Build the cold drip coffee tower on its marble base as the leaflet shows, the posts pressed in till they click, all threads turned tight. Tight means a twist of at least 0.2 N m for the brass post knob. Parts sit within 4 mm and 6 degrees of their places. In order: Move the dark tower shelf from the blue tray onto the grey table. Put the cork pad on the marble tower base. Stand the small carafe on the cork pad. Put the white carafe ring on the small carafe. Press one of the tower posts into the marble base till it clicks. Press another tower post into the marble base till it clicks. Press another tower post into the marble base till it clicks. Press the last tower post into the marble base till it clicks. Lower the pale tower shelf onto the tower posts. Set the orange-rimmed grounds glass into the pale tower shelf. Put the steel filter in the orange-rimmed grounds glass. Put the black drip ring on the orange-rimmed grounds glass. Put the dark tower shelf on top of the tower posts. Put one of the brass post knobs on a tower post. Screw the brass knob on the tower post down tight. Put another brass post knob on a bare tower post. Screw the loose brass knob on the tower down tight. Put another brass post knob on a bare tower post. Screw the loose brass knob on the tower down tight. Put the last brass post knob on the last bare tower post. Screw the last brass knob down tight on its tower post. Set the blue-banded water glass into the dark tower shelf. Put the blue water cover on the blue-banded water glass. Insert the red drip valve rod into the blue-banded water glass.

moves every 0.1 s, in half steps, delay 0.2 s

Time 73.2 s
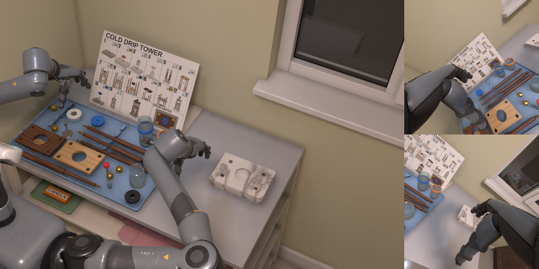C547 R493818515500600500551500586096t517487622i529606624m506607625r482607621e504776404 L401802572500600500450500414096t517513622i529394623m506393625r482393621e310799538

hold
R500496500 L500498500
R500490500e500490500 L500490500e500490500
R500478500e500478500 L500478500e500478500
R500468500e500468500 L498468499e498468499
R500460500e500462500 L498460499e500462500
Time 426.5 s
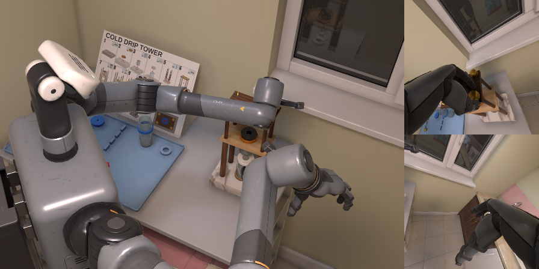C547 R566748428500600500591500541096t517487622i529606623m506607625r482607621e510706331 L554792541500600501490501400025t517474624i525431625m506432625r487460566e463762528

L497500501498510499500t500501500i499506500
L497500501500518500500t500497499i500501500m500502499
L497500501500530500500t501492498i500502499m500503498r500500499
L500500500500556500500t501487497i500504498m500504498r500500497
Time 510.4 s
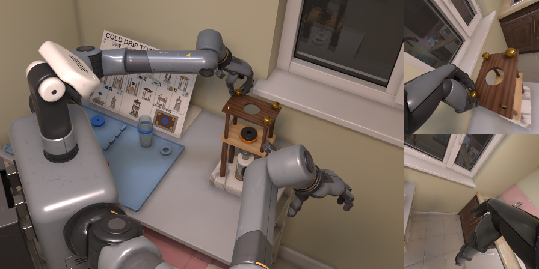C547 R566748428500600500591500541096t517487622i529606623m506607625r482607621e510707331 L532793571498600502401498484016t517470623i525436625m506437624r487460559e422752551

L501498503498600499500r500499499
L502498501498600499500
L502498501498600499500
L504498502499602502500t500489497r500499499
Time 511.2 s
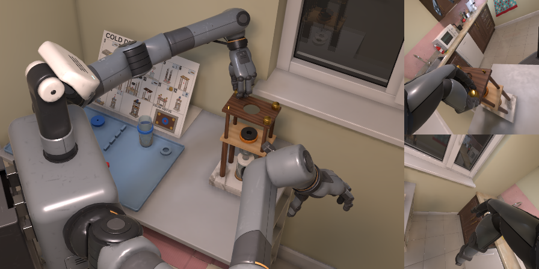C547 R566748428500600500591500541096t517487622i529606623m506607625r482607621e510707332 L533793571501600501464500593016t518470623i525436625m506438624r487458557e459740541

hold
L501496498501494503500t499492498i500505499m500503499r500499500
L501496498500484504500t500497499i500502499m500501499
L500496500501460503500t501500500i500499500m500499500r500501500
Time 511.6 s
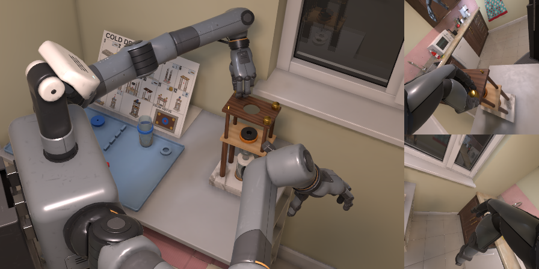C547 R566748428500600500591500541096t517487622i529606623m506607625r482607621e510707332 L532793571500600501465499594016t517470623i525436625m506438624r487458557e459740541

L500496500502438501500t501501500i500498500r500501500
L496496500501424498500t500501500i500498500m500498500
L496498500499412497500t500501500i500498500m500497500
L496500498499406497500t500503500i500497500m500496500e395514524
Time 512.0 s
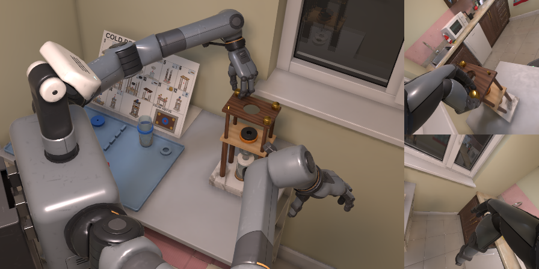C547 R566748428500600500591500541096t517487622i529606623m506607625r482607621e510707331 L533792572499600502424498565021t517472624i525434625m506436624r487458557e442748548

L499502497501404498500i500497500m500497500
L499502497500404500500i500498500
L501502498501404498500i500500499m500499500r500500502
L503502499501404498500i500501500m500499500r500501505
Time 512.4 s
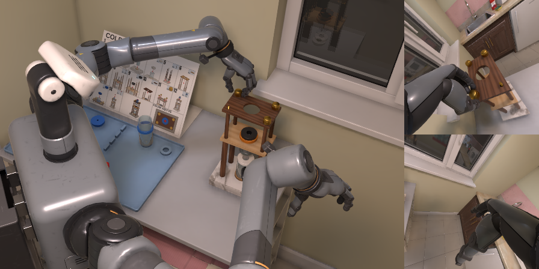C547 R566748428500600500591500541096t517487622i529606623m506607625r482607621e510707331 L532792571498600501400498499027t517475624i526431625m506432624r487458557e423749552

L502502501501404498500r500502506
L500504500501404498500r500501506
L502502501503402499500r500500505
L502502501502402501500
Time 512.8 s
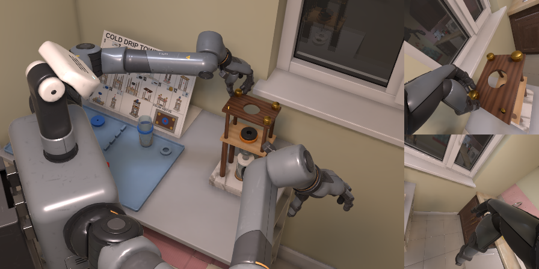C547 R566748428500600500591500541096t517487622i529606623m506607625r482607621e510707331 L532792571500600500420500440027t517475624i525431625m506432624r487460563e423754550

L501500503501404503500r500500502
L502502501501402503500r500500501
L502502501501402503500
L500502500503420503500
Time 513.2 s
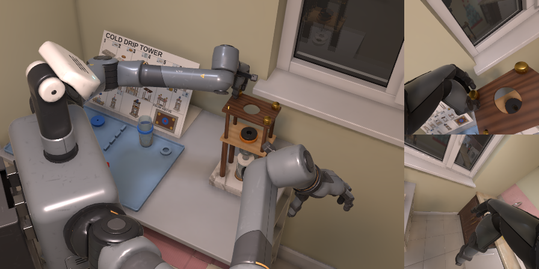C547 R566748428500600500591500541096t517487622i529606623m506607625r482607621e510707332 L533792571500600500480500402027t517475624i525432625m506432624r487460566e438760545

L499500497503458503500
hold
hold
hold
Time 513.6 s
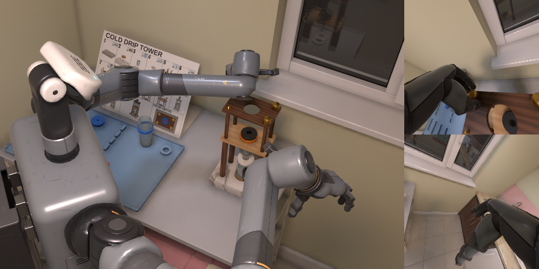C547 R566748428500600500591500541096t517487622i529606623m506607625r482607621e510707331 L533792571499600501517501401027t517475624i525432625m506432624r487460566e448761539

hold
Lt499494500i500505500m500505500
L500502500498504499500
L497502501498506499500i499506500
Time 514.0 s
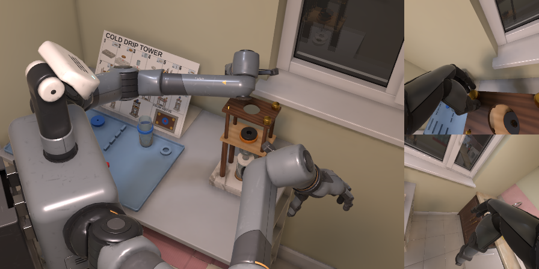C547 R566748428500600500591500541096t517487622i529606623m506607625r482607621e510707331 L533792571499600501517501401025t517474624i525432625m506432624r487460566e448761539

L497500503498506499500t500500499i500501500m500505500
L497500503500514500500t500497499i500502499m500501500
L497500501500526500500t501491498i500504499m500502499r500500499
L498500499500546500500t501487497i500505498m500502498r500500497
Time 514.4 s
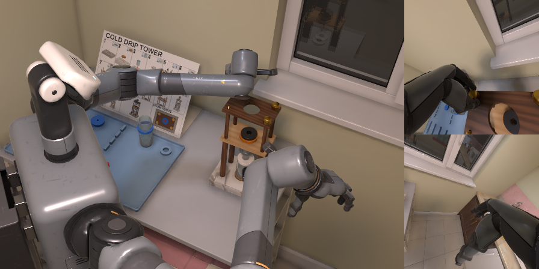C547 R566748428500600500591500541096t517487622i529606623m506607625r482607621e510707331 L533793571500600500507501400019t517472624i525436625m506437625r487460566e446761541

L499500502500572500500t501487497i500506499
L497500503500592500500i499507498m500503499r500500497
L497500503498598499500r500500497
L498500504498600499500
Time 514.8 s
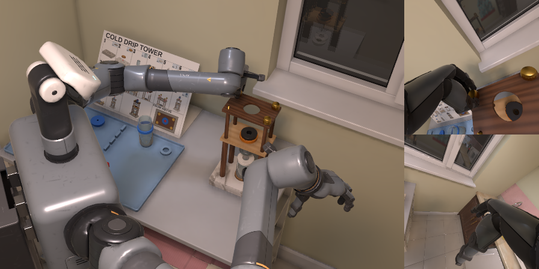C547 R566748428500600501591500541096t517487622i529606623m506607625r482607621e510707331 L532793571499600501461500408016t517470623i525436625m506437624r487460563e433760546

L499500502498600499500r500500497
L497500501498600499500
L497500501498600499500r500499497
L499500502498600499500
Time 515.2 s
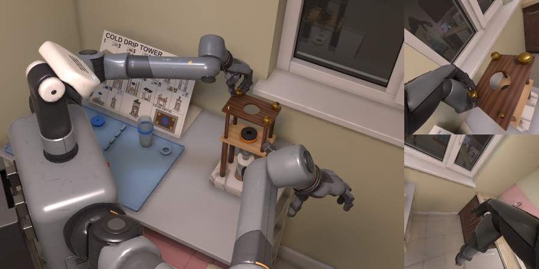C547 R566748428500600500591500541096t517487622i529606623m506607625r482607621e510707331 L532793571498600500408498460016t517469623i525435625m506437624r487460560e422754550

L499500502499600497500
L500500500499600497500t500490497m500504498r500499498
L500500500500602500500
L502498501499602502500
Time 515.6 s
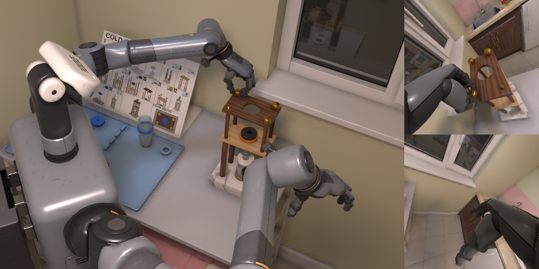C547 R566748428500600500591500541096t517487622i529606623m506607625r482607621e510707331 L532793572499600501409499542016t517469623i525435625m506437624r487458557e428750551

L502498501498600499500
L503498499500598500500
L501498498500570500500
L499498497500530500500
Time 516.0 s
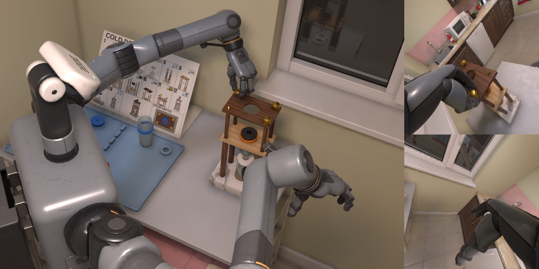C547 R566748428500600500591500541096t517487622i529606623m506607625r482607621e510707332 L532793572500600501454500589016t517469623i525435625m506437624r486458556e454743544

hold
hold
L498496499501494503500t501493499i500504499m500502500
L498496499503484503500t501498500i500501500m500501500
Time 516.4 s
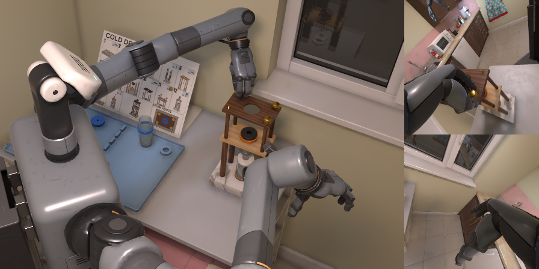C547 R566748428500600500591500541096t517487622i529606623m506607625r482607621e510707332 L532793572500600500466500594016t516470623i525436625m506437624r486458556e460740540

L497496501504460502500t501501500i500499500m500499500
L496496500503438499500t501501500i500498500
L496498500501422498500t500502500i500498500m500498500
L496500500499412497500t500502500i500498500m500498500
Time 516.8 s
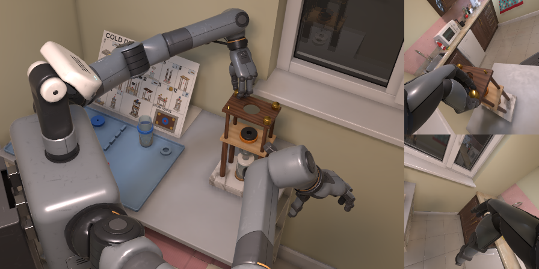C547 R566748428500600501591500541096t517487622i529606623m506607625r482607621e510707331 L533793571499600502442497581020t516472624i525434625m506436624r486458556e447746546

L497500501499406497500t500503500i500497500m500497500e398514523
L500500500501404498500m500498499
L501500498501402498500
L501500498501402498500m500500499r500500501
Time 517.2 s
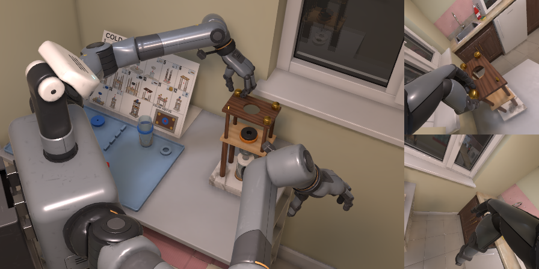C547 R566748428500600500591500541096t517487622i529606623m506607625r482607621e510706331 L532792572498600502401498517026t516474624i526431625m506432624r486458556e427750551

L501500498502404496500m500500501r500501505
L501500498502402496500
L502500501501402498500m500499501r500502506
L504500502503404499500i500501500r500501505
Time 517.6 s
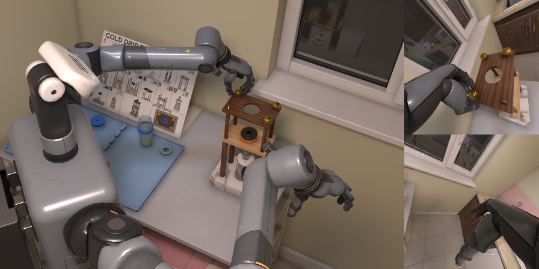C547 R566748428500600500591500541096t517487622i529606623m506607625r482607621e510706331 L532792571499600501411499455026t516475624i526431625m506432624r487459560e421753551

L504500502503404499500
L503502499503402499500r500500503
L503500499502402501500
L502500501502404501500
